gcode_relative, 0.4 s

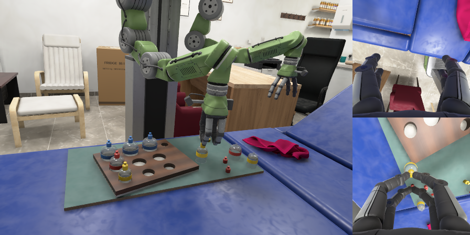R 544 -135 830, 0 -1 -100, -89 46 0, 3, tips 19 -9 146, 18 10 146, -18 6 145, -18 -4 146. L 376 469 886, 0 0 -100, 0 -100 0, 126, tips 18 74 147, 18 -74 147, -18 -74 147, -18 74 147. Base. Camera 1024 -590 1134, -78 53 -34, 54 84 7

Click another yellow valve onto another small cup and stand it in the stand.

T1 G91 G1 X-23.3 Y-84.8 Z-4.2 A-3.2 B1.0 C0.0 S0.0
